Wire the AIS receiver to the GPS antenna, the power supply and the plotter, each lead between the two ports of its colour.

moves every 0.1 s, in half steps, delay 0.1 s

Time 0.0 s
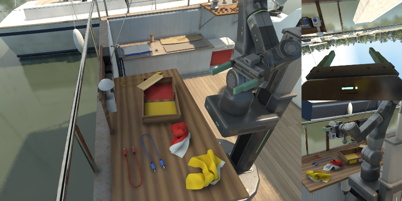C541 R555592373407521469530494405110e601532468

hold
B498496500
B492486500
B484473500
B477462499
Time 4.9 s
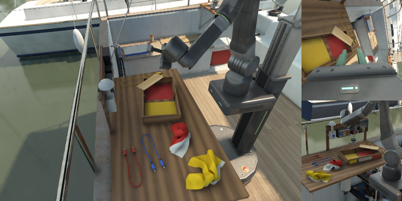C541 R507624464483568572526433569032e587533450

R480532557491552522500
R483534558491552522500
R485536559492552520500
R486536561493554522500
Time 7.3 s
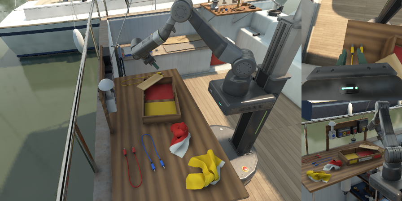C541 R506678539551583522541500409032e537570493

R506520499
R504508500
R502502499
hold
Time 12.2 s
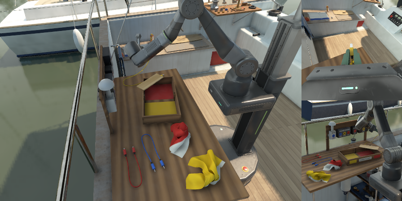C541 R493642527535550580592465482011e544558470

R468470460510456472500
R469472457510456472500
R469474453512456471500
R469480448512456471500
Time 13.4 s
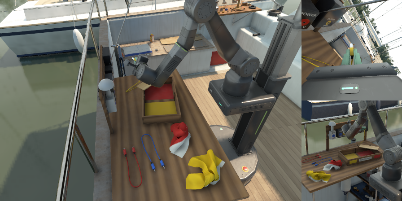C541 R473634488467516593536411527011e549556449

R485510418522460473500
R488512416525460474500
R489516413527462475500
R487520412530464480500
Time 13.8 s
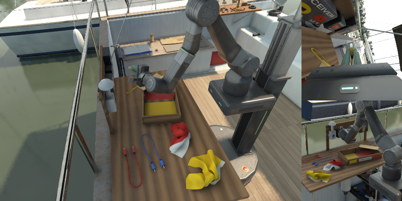C541 R470637469443508582510402516011e550558442

R482524417530466485500
R470534441522476491500
R458544466512488496500
R456542484504494498500
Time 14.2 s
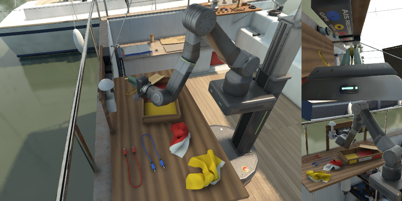C541 R463645455430500571500400500011e544566437

R464532491
R476520497
R486514498
R494506501
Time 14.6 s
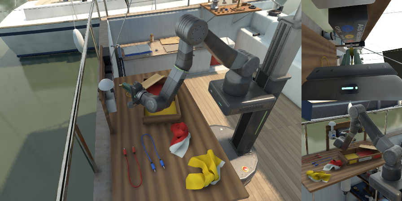C541 R457650454429500570500400500011e539572436

hold
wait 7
R502500504
hold
hold
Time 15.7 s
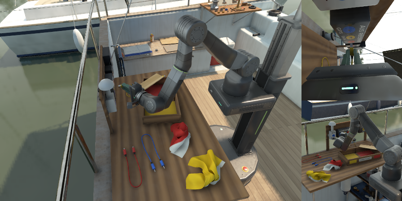C541 R457651454429500570500400500011e539573436

hold
R498498501
R494498501
R492498502
R492498502
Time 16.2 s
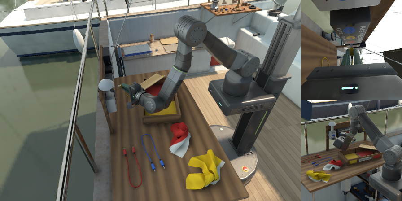C541 R455651454429500570500400500011e538573436

R491498500
R491500500
R489500501
R489498501
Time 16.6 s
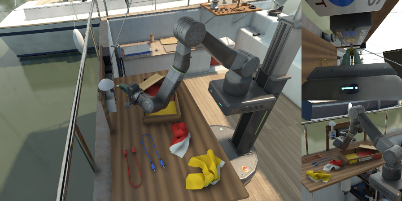C541 R453651454429500570500400500011e537574436

R491498500
R491498500
R490498498
R490498498
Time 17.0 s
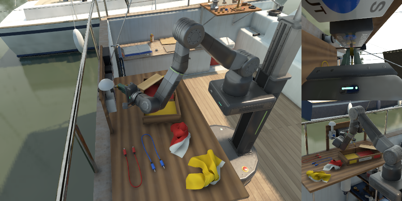C541 R451651454429500571500400500011e537575436

R487498497
R482498496
R478498496
R498502501500500500500
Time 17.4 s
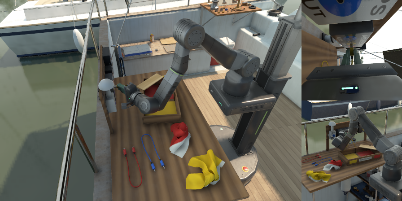C541 R451651454431500572499400500011e536577436

R498500501500496500500
hold
hold
hold
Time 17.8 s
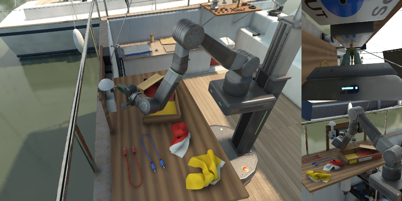C541 R451651454430501572499400500011e536576436

hold
hold
R496496500499496503500
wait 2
R496498500
R497496499
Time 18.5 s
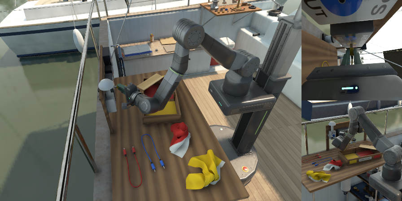C541 R451651454430500571500400500011e536576436

R496494497
R497494499
hold
hold
hold
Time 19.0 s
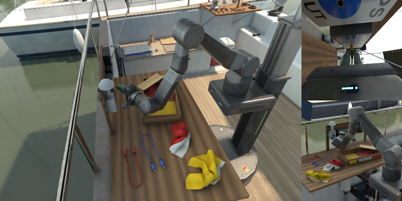C541 R450651453429500571500400500011e537576436

R499496503
R498498501500498500500
R496498500
R496498500500498500500
R496498500500498500500
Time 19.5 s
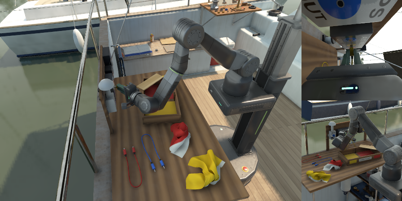C541 R450651453429501570500400500011e536575437

R496498500500496500500
R495498498
R494498496
R492498497501498502500
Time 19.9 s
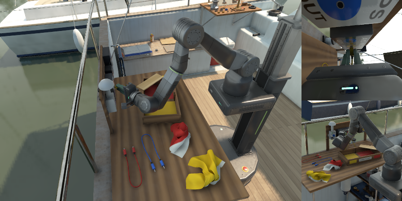C541 R449651453428501569499400500011e536576437

R492498497
R490498498
R489498497
hold
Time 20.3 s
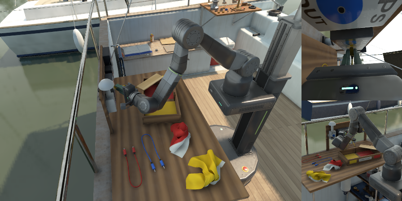C541 R448651453428500569500400500011e536577437

R489498497
hold
R487498496
R485498497
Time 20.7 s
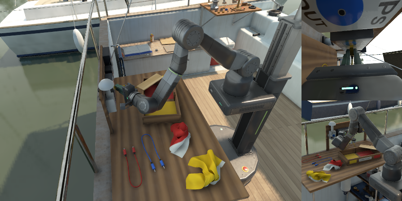C541 R448651453428500569500400500011e536577437

R484498495500498500500
hold
R482498496
hold
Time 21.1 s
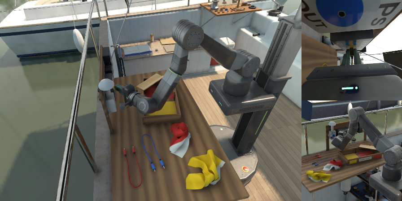C541 R448651453429500570499400500011e535577436

R497502499500500500500
hold
hold
hold
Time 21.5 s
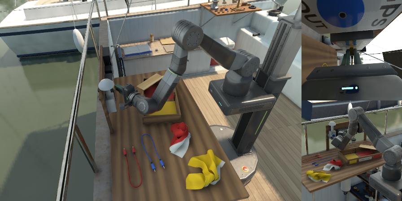C541 R448651453429500571500400499011e535577436

hold
R500500500500500500500
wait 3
R503498501500500500500
hold
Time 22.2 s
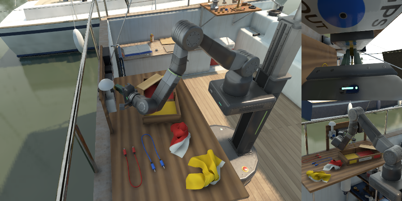C541 R448651453429500571500400499011e536577436

hold
hold
R503498501500500500521
hold
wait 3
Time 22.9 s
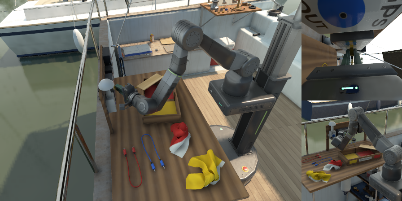C541 R448651453429500571500400499021e536577436

hold
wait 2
R511500481499498498500
R521502462499500498500
R542500454496510497500
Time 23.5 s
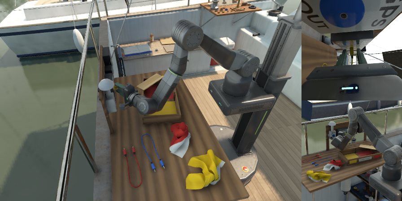C541 R449651450429500570499400499032e537577433

R558500464491520496500
R564498501483534493500
R565498543478546491500
R562498560476552492500
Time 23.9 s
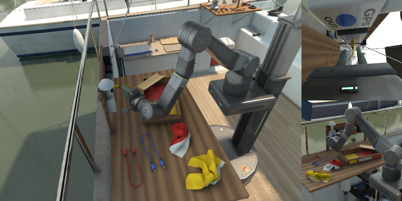C541 R461651447444510582496401509032e543573426

R562500565475552495500
R561500563474552498500
R563498562473554500500
R564500559472554503500
